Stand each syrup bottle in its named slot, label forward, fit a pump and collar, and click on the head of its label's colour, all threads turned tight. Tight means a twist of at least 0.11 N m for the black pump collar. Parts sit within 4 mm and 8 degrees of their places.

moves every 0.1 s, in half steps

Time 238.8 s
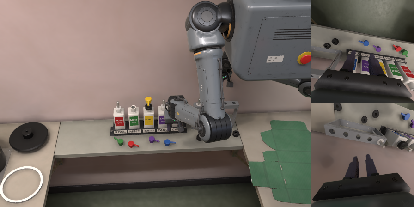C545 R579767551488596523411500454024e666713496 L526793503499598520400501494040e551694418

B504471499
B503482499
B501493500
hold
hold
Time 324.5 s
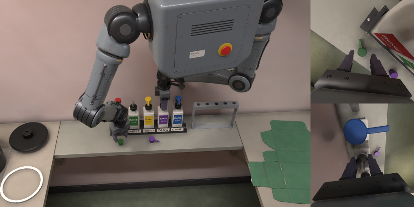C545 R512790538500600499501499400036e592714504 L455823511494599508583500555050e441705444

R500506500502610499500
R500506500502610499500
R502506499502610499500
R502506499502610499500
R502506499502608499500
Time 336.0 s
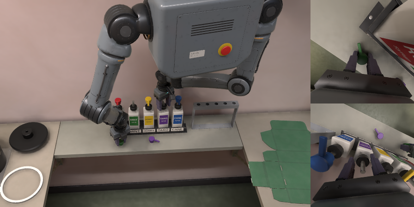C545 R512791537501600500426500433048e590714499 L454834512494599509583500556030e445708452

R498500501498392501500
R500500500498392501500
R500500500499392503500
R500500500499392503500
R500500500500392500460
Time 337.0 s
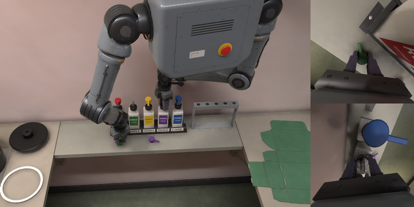C545 R512791537500600500536500407037e592714508 L454834512494599509583500556030e445708452

R499500498500612500500
R502500499499614498500
R502500499499612498500
R502500499499614498500
R500500500499614498500
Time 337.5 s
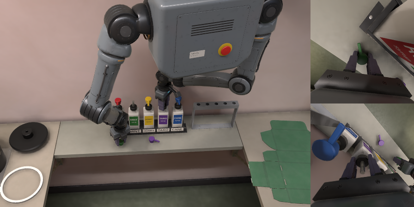C545 R512791537500600499437500422037e591714500 L454834511494599509583500556030e445708452

R498500501500612500500
R501500502500612500500
R503500501502612499500
R501500502502612499500
R503502501499612498500
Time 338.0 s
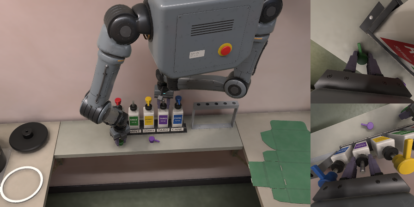C545 R511791537500600499401500514037e586714495 L454834511494599508583500556030e445708452

R503502501499604498500
R504502501501568497500
hold
hold
R504500501500502500514 L502482499
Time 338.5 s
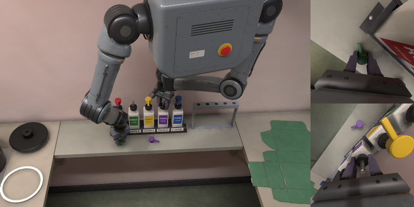C545 R511791537500600499414500551035e581713492 L454833512494599509583500556030e445708452

L502466499500492500500
L502474499503454497500e521500466
L503492501506414492500e555512468
R500500500 L504500499505396490500e571514474
L498500501506392492500
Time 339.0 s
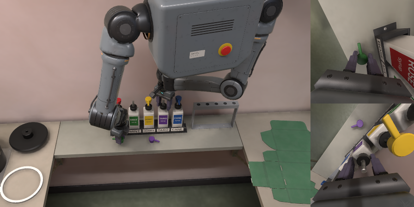C545 R512791537500600499415500552050e581713492 L455829512495600508532494595030e454709444

L498500501506392492500
R500494500 L500500500506394492500e582510496
R498466501 L500500500506394492500
R501432502 L501494497504398492500
R509412503500496500500 L504458486499424498500
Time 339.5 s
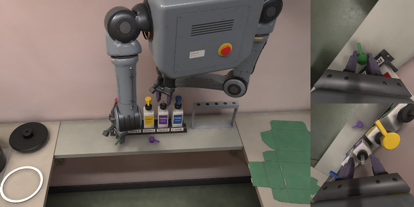C545 R512781538500600500414500552050e585714496 L455827511494600508438491578030e475711444

R523406501499490498500 L511418474494452500500e557480447
R542412500499480498500 L516402472492464500500e547476443
R555426502498470501500 L521398485492468500500
R557456503498468501500 L527396498492468500500
R549484504499474498500 L531398505491468499500
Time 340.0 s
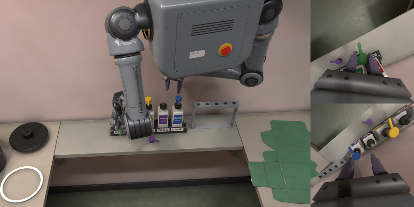C545 R524763538500600500405500532050e603713512 L460800506493600498415495552030e486706430

R530498501499484498500 L533402519491468497500
L537404531491470497500
L537410545491474499500
L537422558493480498500
R501500502 L534442575495490497500
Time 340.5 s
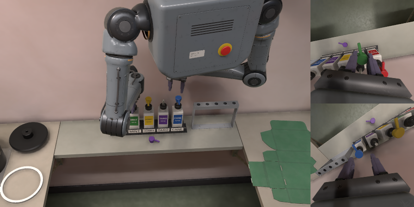C545 R527763538500600499404501527050e607713511 L469776518497599490404499528030e465708435

L527464588
L515492583
L505510565
L501510537
hold
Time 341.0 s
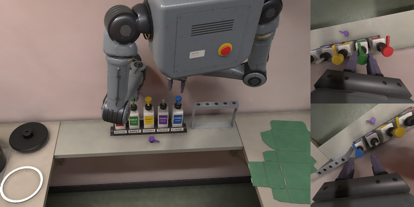C545 R527763539501600499404501527050e607713511 L472775535497599489404500529030e464713453

hold
hold
L499512498
L499522498502502499500
L501522497
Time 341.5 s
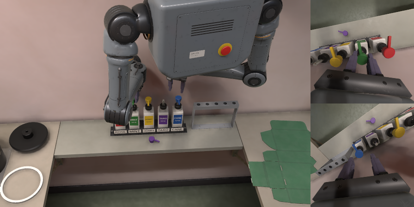C545 R527763538501600499404501527050e607713511 L472778534497599490404500529030e466713453

L499520498
L499520496
L500524492
L498530488
L498534488
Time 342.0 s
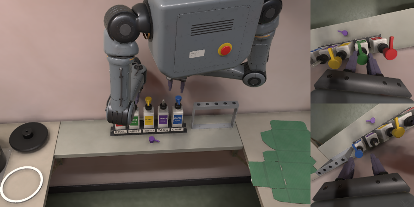C545 R527763539500600499404501527050e607712511 L472780534498600491404500529030e468713452

L498534486499500503500
L498534486
hold
hold
L498516492
L499502498
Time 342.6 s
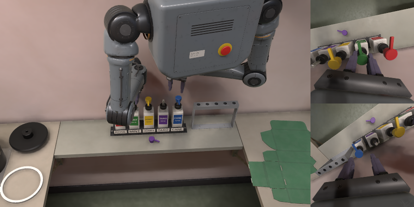C545 R527763539501600499404501528050e607713511 L472780534497600492404500529030e468713452

L498494501
L498486501
hold
L500494500
hold
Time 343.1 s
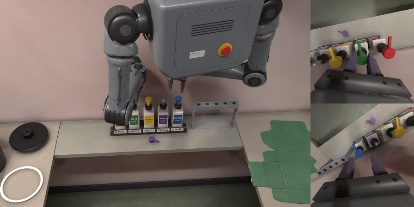C545 R527763539501600499404501527050e607713511 L472778534497599491404500529030e466713452

R500500500
L500500500
hold
R511492496500496500500 L500504500
R533478492500486500500 L500512500
R561474487500478500500 L502512499500500500516
R583482485500474500500 L502506499
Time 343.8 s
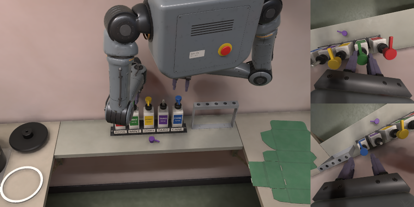C545 R534759537500600499402501518050e615711511 L472780534497599491404500529030e467713452

R594492486500472500500
R597500489500470500500
R594506498500474500500
R590514508500482500500
R575522521
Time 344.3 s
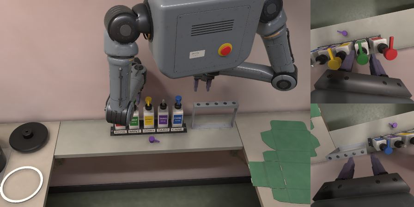C545 R560759536500600499400500494050e633704493 L472780534497599491404500529046e467713452

R549526535
R523522535 L499480504
L500442508
R501504504 L502430487498508501504
L507448448496522501500e443484465
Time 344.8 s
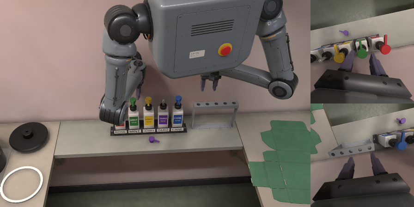C545 R567763541500600499400500494050e628705484 L472770534496599490405499532046e460712452

L513472421496534501500e449476443
R499500498500498500500 L521488412496536501500e455472436
L529508418496536501500e463474447
L536530428496536501500
L541548443494536502500
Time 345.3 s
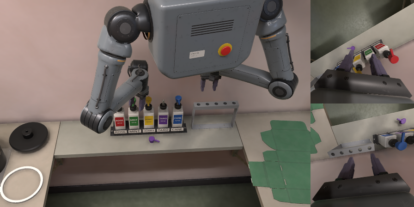C545 R567763541500600500400500493050e628705484 L479769512491599489421499561050e448705438

L542564460497536503500
L541574477497536503500
L539580490497536503500
L536582501498536501500
L531582505499534503500
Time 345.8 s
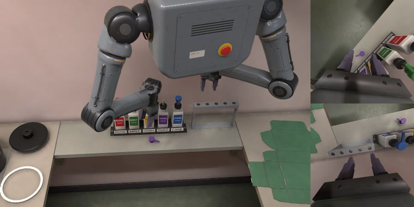C545 R567763541500600500400500493050e628705484 L490790506484598490446500584050e450707442

L530582510499534503500
L525584520499536503500
L522584523499536503500
L516584526499536504500
L511578528499534504500
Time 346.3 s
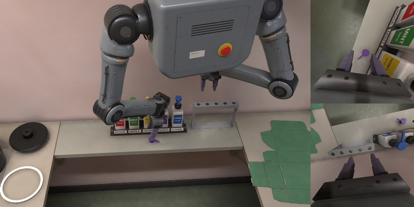C545 R567763541500600500400500493050e628705484 L496813511478597495478500597050e458712456

L505566530499528503500
L503546522500520500500
L501520510
L500504500500502500500
hold
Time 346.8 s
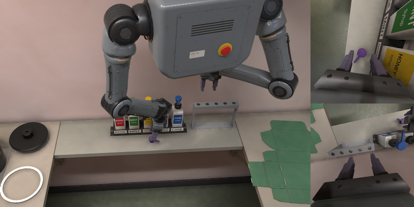C545 R567763541500600500400500493050e628705484 L497824516476597498493500600050e463714464

hold
L494526500
L487550500
L490546501
L494530502
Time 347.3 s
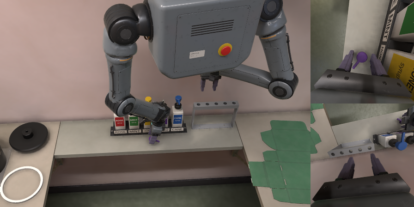C545 R567763541500600500400500493050e628705484 L495831516476597498493500600050e467714468

L496516499
hold
hold
L500498500500500500460
L500500500500500500460
L500500500500500500460
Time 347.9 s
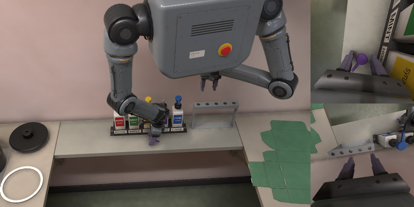C545 R567763541500600500400500493050e628705484 L495833516476597498493500600050e468714469

L500500500
L500500500500500500464
hold
L500496500
L500480500e491498484
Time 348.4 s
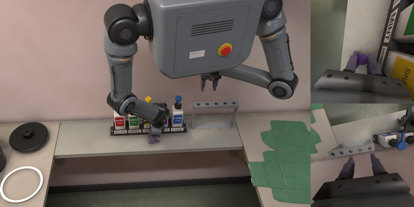C545 R567763541500600500400500493050e628705484 L495833516476597498493500600031e468714469

L499462498500502500500
L504444486500516500500
L509430476500530500500
L517420480500536500500
L520414496500538500500
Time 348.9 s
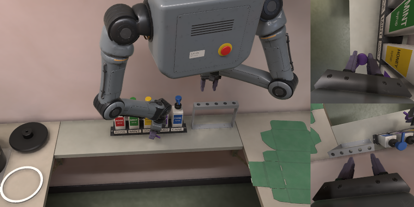C545 R567763541500600499400500493050e628705484 L497817512476597503511500599031e454712461

L518412511500538500500
L518414517498538501500
L520416523498536501500
L521418527500536500500
L520418531501538502500
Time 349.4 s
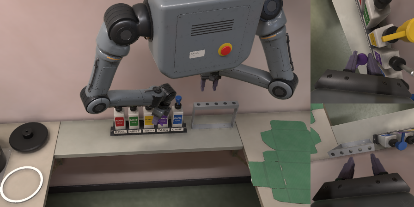C545 R567763541500600500400500493050e628705484 L502793517479597511545500589031e442708466

L519420534501538502500
L523422539500536500500
L522426545500536500500
L524438557500536500500
L523458566500536500500
